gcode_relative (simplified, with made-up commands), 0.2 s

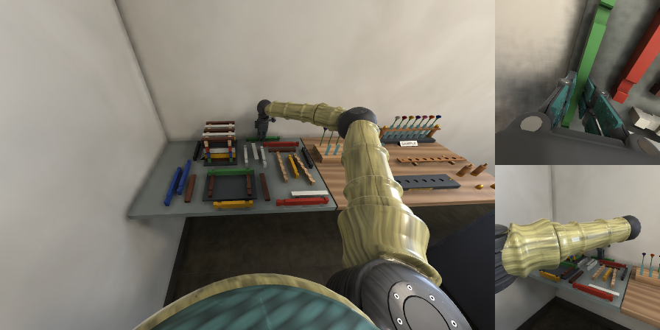R 944 -543 34, 23 -9 -97, -90 36 -24, 16. Base. Head -26 41. Camera 126 -38 621, 68 -33 -66, -44 -90 0

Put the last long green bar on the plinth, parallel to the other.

G91 G1 X0.0 Y0.0 Z0.0 A0.0 B0.0 C0.0 S8.8
